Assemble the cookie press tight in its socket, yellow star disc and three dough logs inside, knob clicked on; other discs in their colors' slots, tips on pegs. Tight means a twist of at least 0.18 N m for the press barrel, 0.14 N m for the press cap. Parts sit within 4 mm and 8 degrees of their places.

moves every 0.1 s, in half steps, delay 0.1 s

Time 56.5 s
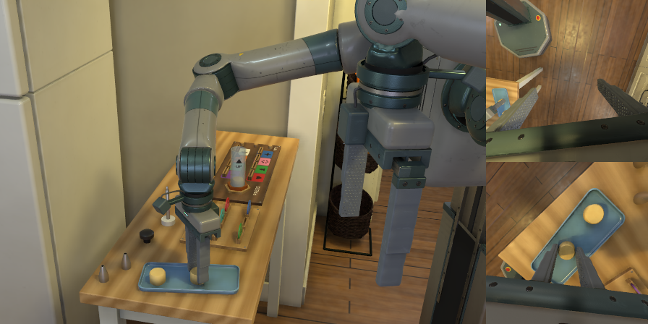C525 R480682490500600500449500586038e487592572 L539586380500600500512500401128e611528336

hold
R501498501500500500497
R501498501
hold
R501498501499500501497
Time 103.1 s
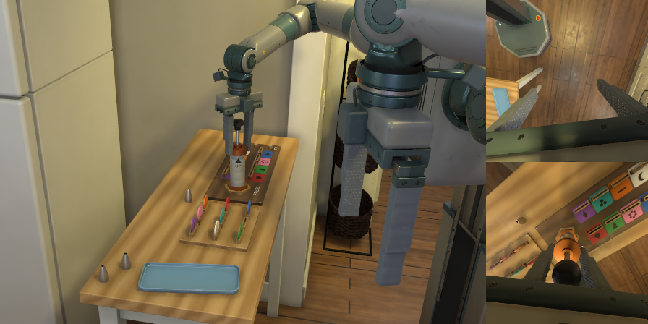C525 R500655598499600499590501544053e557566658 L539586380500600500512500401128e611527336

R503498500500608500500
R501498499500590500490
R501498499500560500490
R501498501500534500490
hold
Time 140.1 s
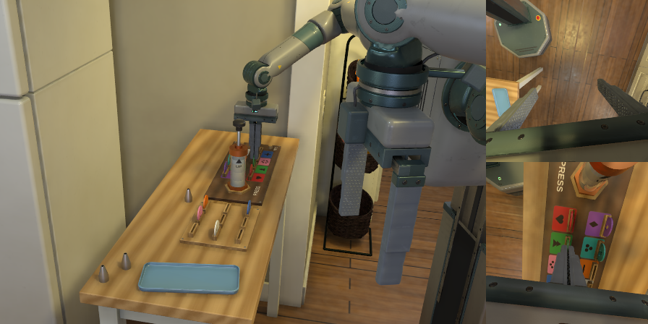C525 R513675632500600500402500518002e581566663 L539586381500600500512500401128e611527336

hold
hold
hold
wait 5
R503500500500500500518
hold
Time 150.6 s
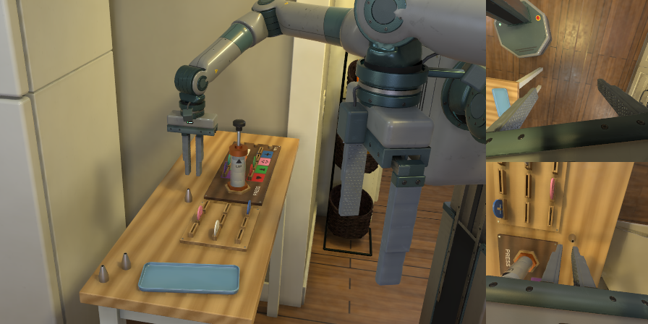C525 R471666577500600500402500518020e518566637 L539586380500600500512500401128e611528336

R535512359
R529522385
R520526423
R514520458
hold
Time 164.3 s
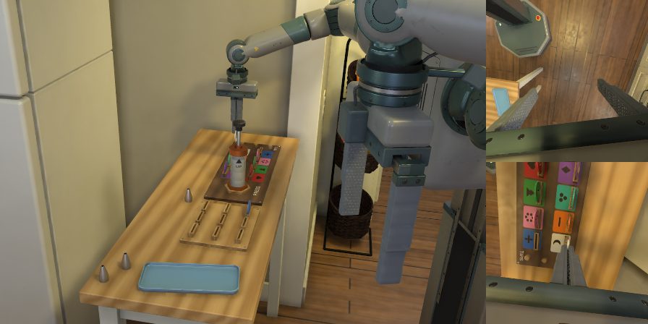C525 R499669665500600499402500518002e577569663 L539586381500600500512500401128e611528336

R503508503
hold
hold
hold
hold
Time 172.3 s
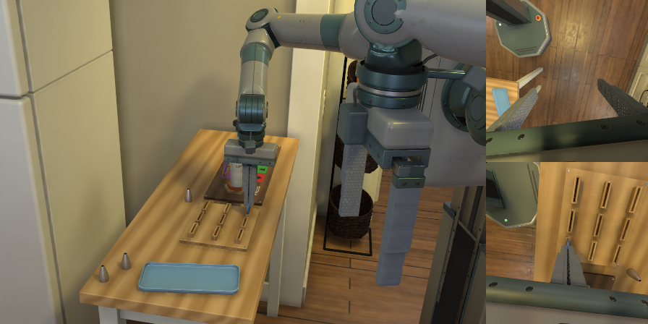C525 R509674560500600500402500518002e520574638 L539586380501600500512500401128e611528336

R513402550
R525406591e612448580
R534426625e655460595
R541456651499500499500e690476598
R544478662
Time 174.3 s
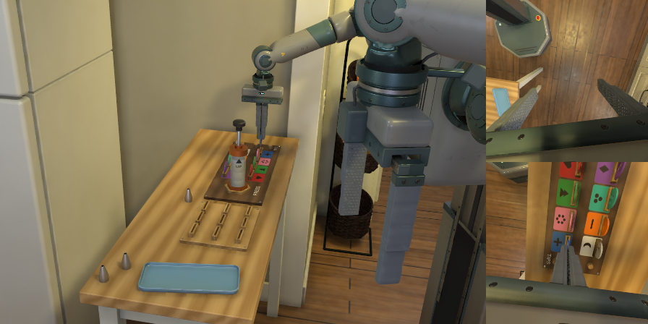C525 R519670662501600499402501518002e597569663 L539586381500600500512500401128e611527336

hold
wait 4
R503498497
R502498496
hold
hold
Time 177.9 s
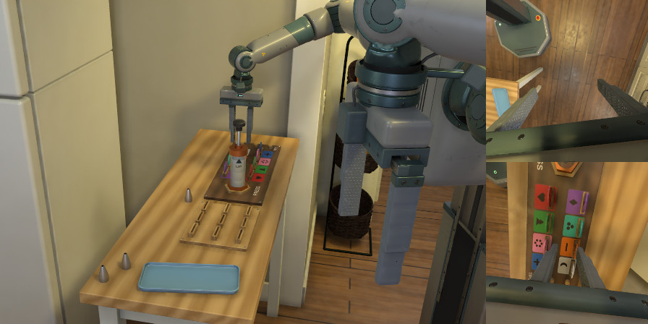C525 R498667641501600500402501518040e573566662 L539586381501600500512500401128e611527336

R390498384e355490467
R392498382e354490457
R396498378e358486450
R402496373
R417498365
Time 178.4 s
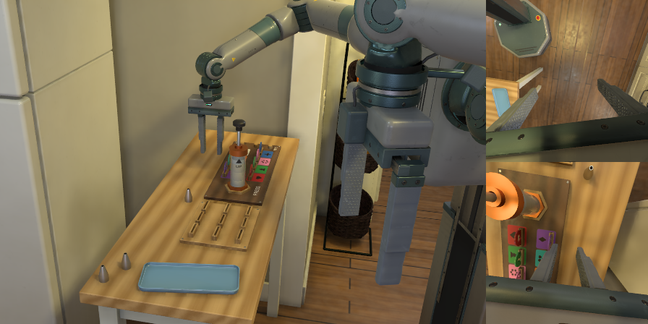C525 R476667617501600500402501518040e544564654 L539586381500600500512500401128e611528336

R433496356
R454502350
R476512350e402504432
R490526369e414504437
R497542404e433514447 Le497500503
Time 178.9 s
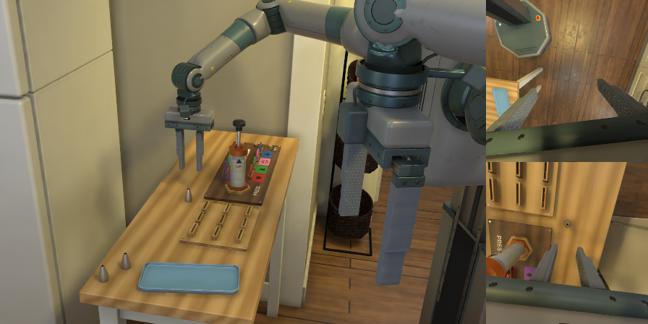C525 R466668589501600500402501518040e523564641 L539586380500600500512500401128e611528336

R500542443
R503528473
R502514490
hold
hold
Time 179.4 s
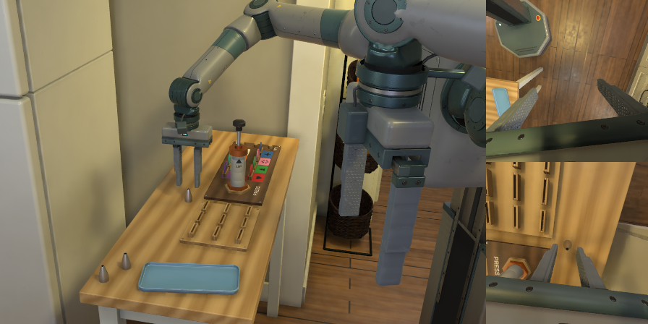C525 R466674581500600500402500518040e518566636 L539586380500600500512500401128e611528336

hold
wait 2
R503498503
hold
R503498503
hold
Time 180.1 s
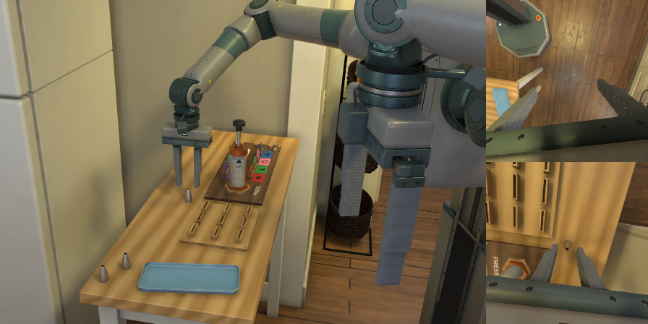C525 R466674581500600500402500518040e518566636 L539586380500600500512500401128e611528336

hold
R500518503
R500536503501502501500
R500546503
R501548501
R501544501
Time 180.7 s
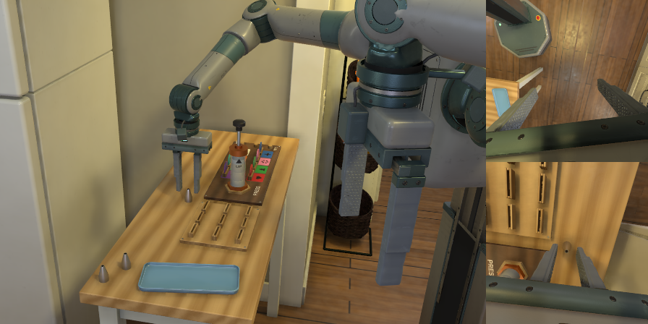C525 R466680582500600500402500519040e517569635 L539586380500600500512500401128e611528336

R503540500
R503528500
R503516500500500500460
hold
hold
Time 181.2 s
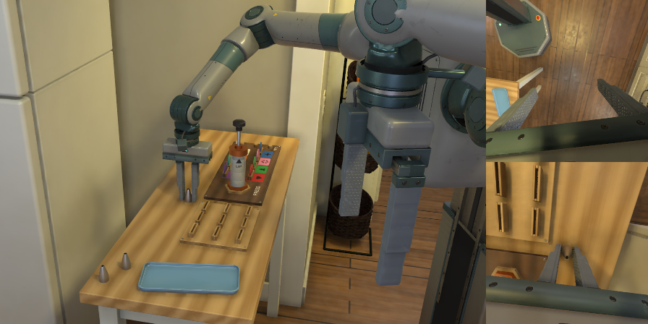C525 R466686582500600500402500519020e516572634 L539586380500600500512500401128e611528336

hold
R501496501
R501476501
R501448504
R503410519e527456527
R508386541e545444541 Le497492500
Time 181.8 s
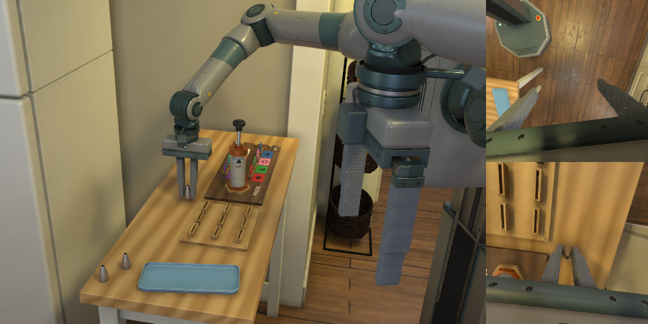C525 R466679583500600500402500519021e517569636 L539586380501600500512500401128e611528336

R510392583e566450556
R518418619e583468565
R529452646e600486569
R544476657e610496568
R565492656e621504566
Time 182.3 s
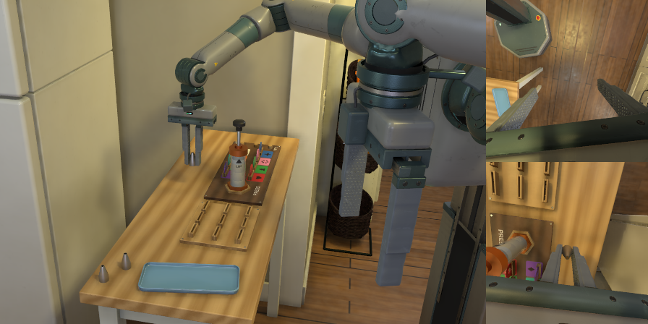C525 R470664605500600500402500519021e535563649 L539586380500600500512500401128e611528336

R582496652e633508564
R600498641e640512557
R610498635
R619498630
R622498627
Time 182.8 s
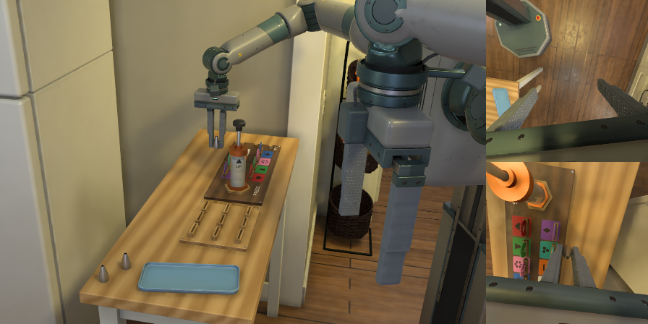C525 R488664633499600500402499519021e563565660 L539586381500600500512500401128e611528336

R624500626
R624500626e647518514
R622502624500500500500e641524505
R622508621
R618528617
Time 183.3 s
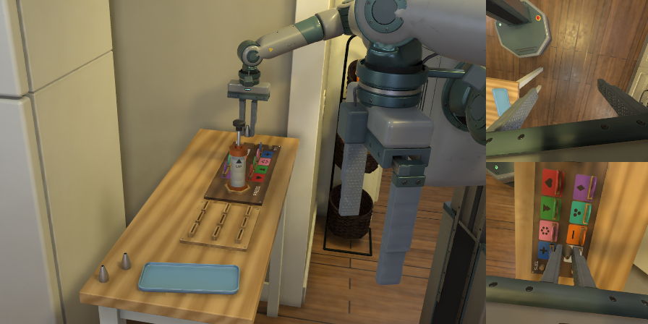C525 R512664658499600500402499519021e593569663 L539586381500600500512500401128e611527336

R609550606
R582566580e548508494
R552568552e514508498
R527550527e500506500
R512528511
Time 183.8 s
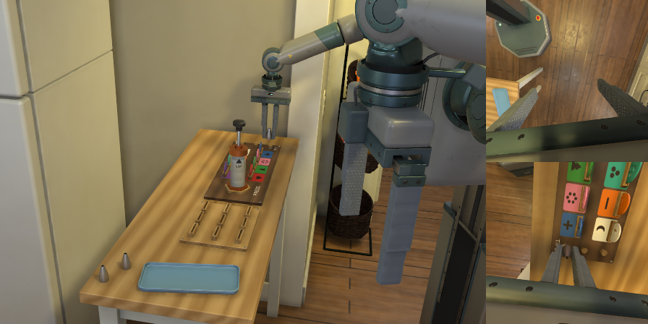C525 R527676674500600499402500519021e602570662 L539586381500600500512500401128e611527336

hold
hold
hold
hold
hold
hold
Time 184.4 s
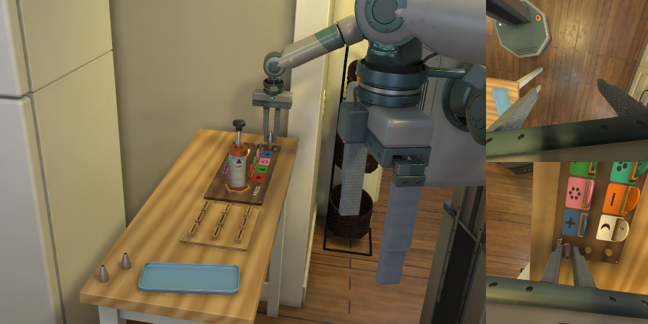C525 R528677674500600500402500519021e602571662 L539586381500600500512500401128e611527336

hold
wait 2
R503504497
R503514497
R504526499
R503532500
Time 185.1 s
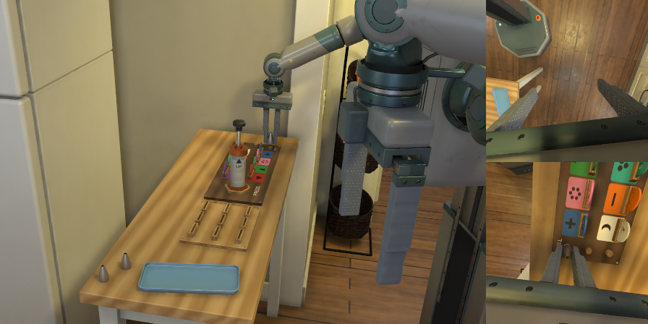C525 R528679674500600500402500519021e601570662 L539586381500600500512500401128e611527336

R503526500
hold
hold
hold
hold
R501498499500500500514
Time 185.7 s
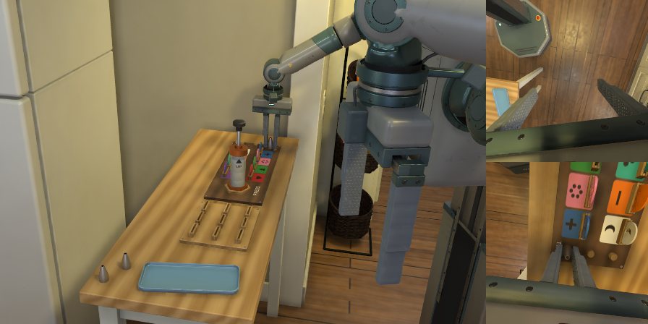C525 R528683674500600500402500519021e599570663 L539586381500600500512500401128e611527336

hold
hold
hold
R503484500
R501460499
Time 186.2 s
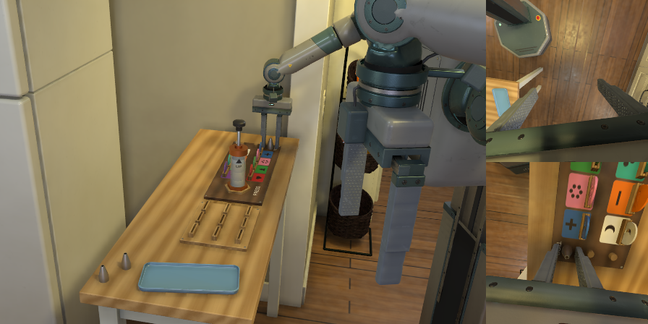C525 R528683674500600500402500519035e599570663 L539586381500600500512500401128e611527336

R497426494e534500496
R490394482e539500495
R473384457e521500497
R447394424e486494502
R425424393500498500505e447488507
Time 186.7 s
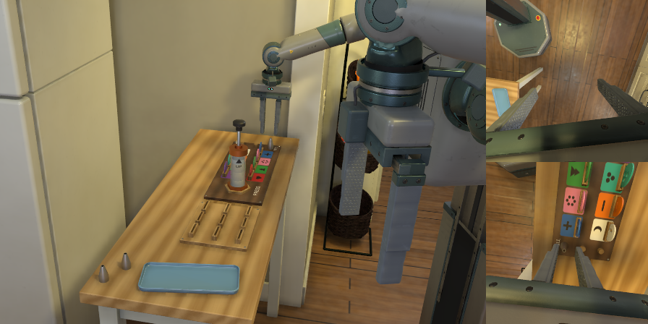C525 R524665669499600500402499519035e605570662 L539586381500600500512500401128e611527336

R408454373e412486509
R401476363e388486507
R400490359499500499500e372490502
R399494357
R399496357
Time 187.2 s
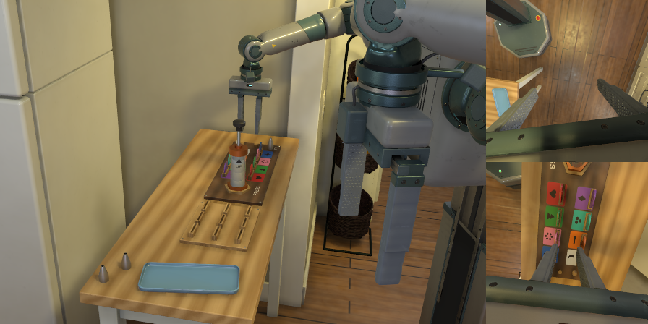C525 R504659643500600500402500519040e583567663 L539586381501600500512500401128e611527336

R400496356
R400498356
R400498356
R402500354
R406498353e342486438
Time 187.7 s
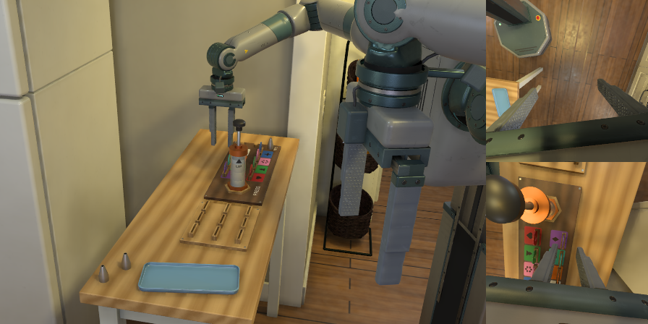C525 R486659617500600500402500519040e558564659 L539586381500600500512500401128e611527336

R412498351e346488424
R416498347e353488417
R422498344e359492409
R428498342e365496401
R435496338e374500395
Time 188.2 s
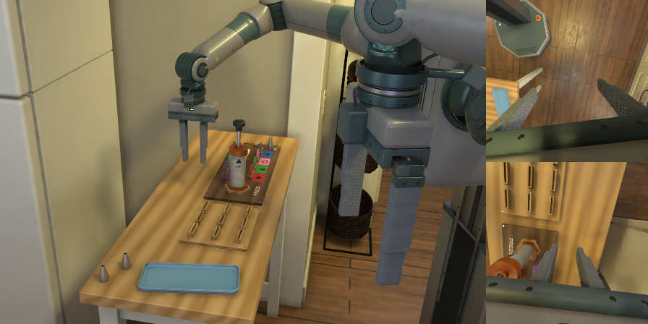C525 R467659584500600500402500519040e523562641 L539586380500600500512500401128e611527336

R441498335e380500384
R445498334
R447498333
R445496334
R447498333
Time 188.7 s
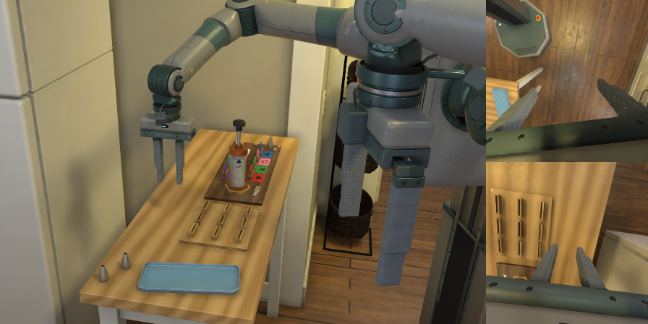C525 R456659554500600500402500519040e504562622 L539586380500600500512500401128e611528336

R448498334e417508351
R448500334
R448504334
R449522341
R453546352
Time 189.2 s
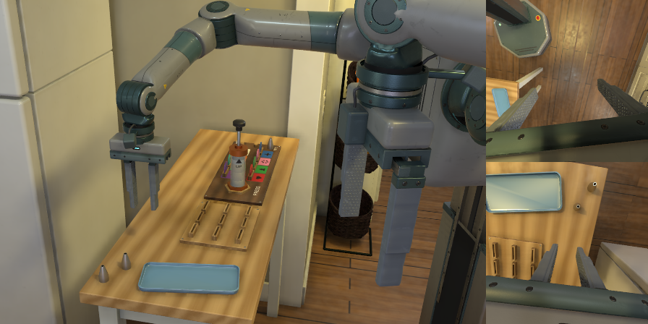C525 R445659521501600500402501519040e488564593 L539586380500600500512500401128e611528336

R463568380
R473578419
R487568458
R494544484
hold
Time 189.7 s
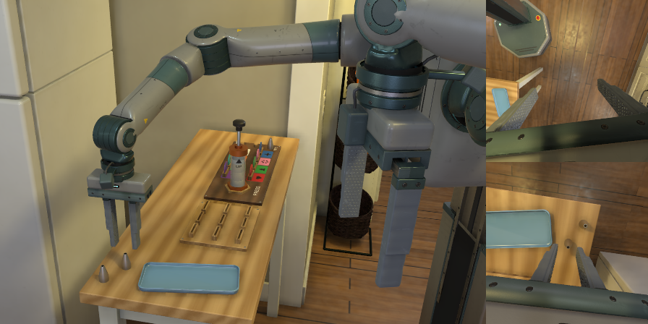C525 R438673501501600500402501519040e483575568 L539586380500600500512500401128e611528336

hold
hold
hold
hold
hold
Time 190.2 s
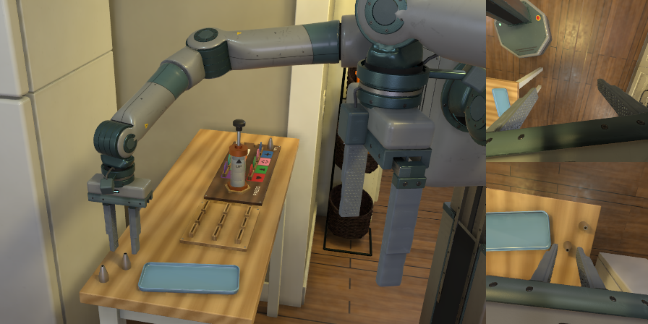C525 R438674501500600500402500518040e483576568 L539586380500600500512500401128e611528336

R503498506
hold
R503498506
hold
hold
hold
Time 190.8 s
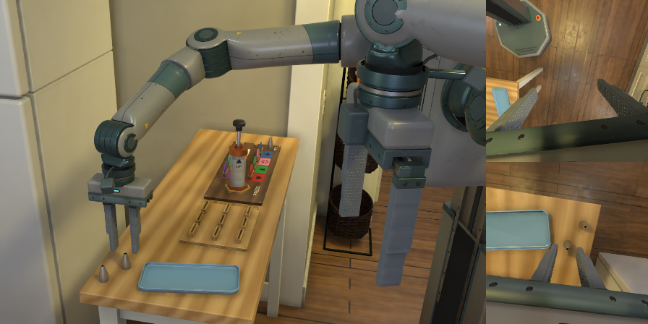C525 R438674502500600500402500518040e483576568 L539586380500600500512500401128e611528336

R501516504
R500534506
R500546506
R500546503
R501544501
R501540501
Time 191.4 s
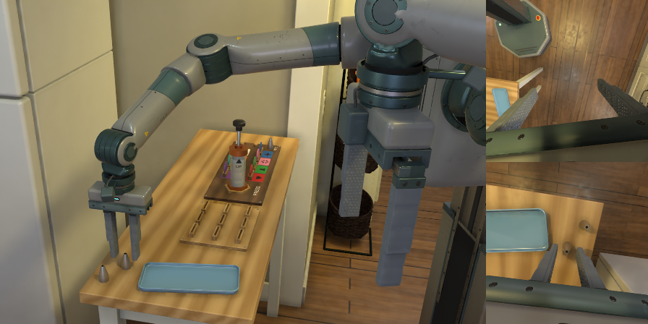C525 R438681502500600500402500518040e484581567 L539586380500600500512500401128e611528336

R503528503
R504516502500500500460
hold
R501500501
hold
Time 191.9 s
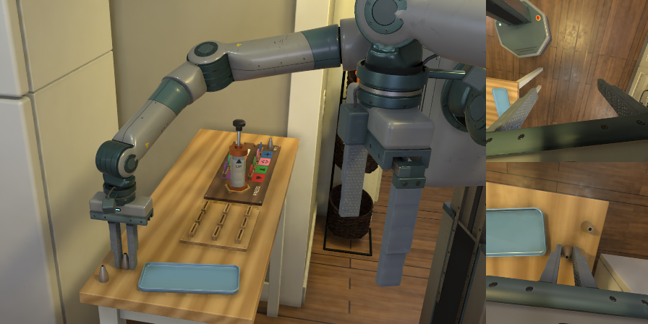C525 R438685502500600500402500518021e484583566 L539586380500600500512500401128e611528336

R501496501
R503476503
R502450509
R509418535
R520402568e501428579
R531414609
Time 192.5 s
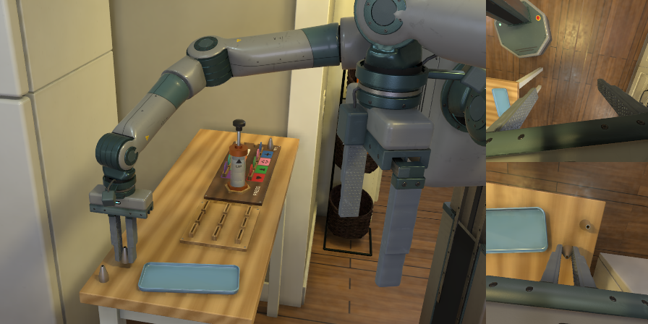C525 R439678504500600500402500518021e484576572 L539586380500600500512500401128e611528336

R541436641
R545464661
R547484670
R547494673
R550498673e568488635
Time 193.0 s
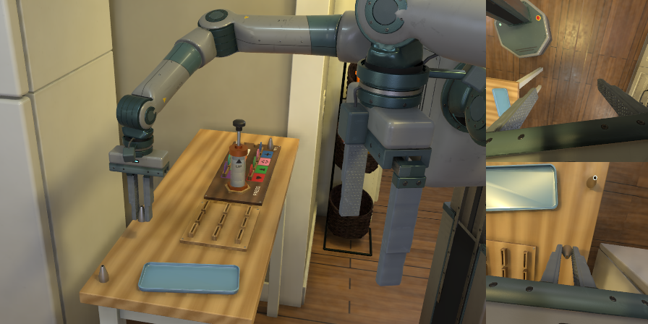C525 R446668532499600499402500518021e492568602 L539586380500600500512500401128e611528336

R549498671e575486632
R549498671e581488623
R549500671e587490618
R550498670
R556500670
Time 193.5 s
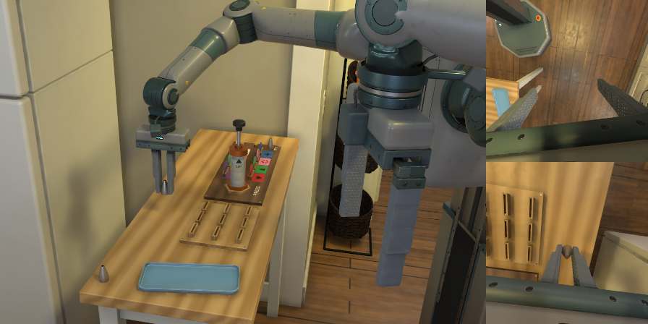C525 R455667566500600499402500518021e509566628 L539586380500600500512500401128e611528336

R559498667
R565498665
R572500661e614496585
R579500657
R585498655
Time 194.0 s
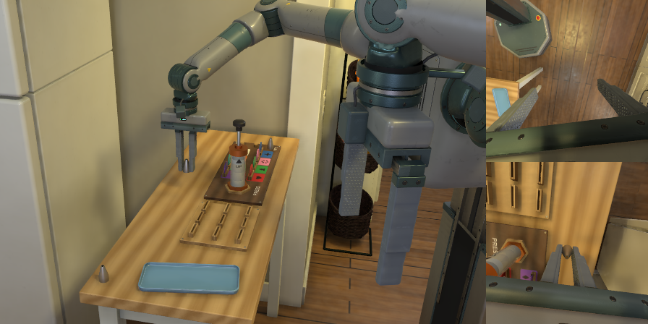C525 R467668599500600499402500518021e532565647 L539586381500600500512500401128e611528336

R591498652
R594498650
R597498647
R598500646
R600500647
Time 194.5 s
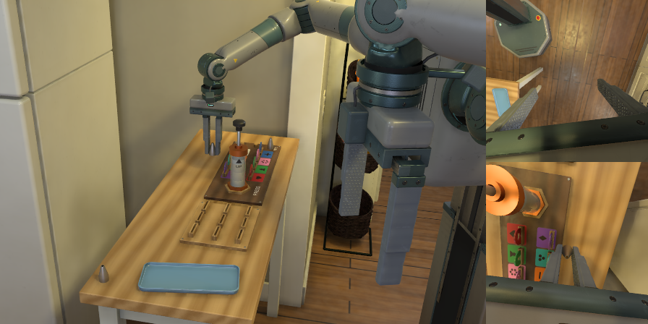C525 R485668629500600499402500518021e560566659 L539586381500600500512500401128e611528336

R598498646
R597498647
R597502647e609504510
R597514644e595508507
R592528635
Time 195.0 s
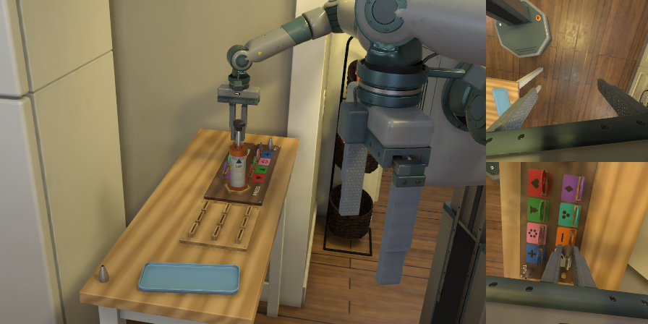C525 R502668656500600499402500518021e579566663 L539586381500600500512500401128e611528336

R574544606
R550554574
R529542541
R515524519
hold
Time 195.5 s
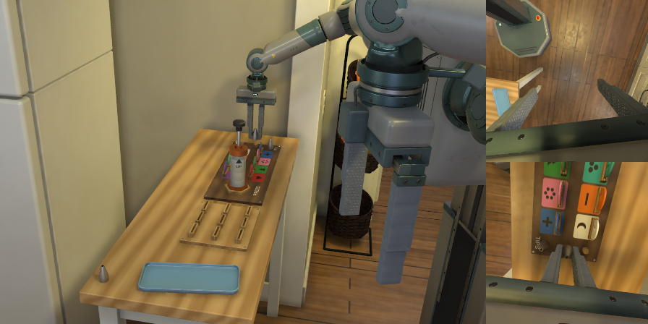C525 R515677676500600499402501518021e588567663 L539586381500600500512500401128e611527336

hold
hold
hold
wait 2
R500498497
R500498494
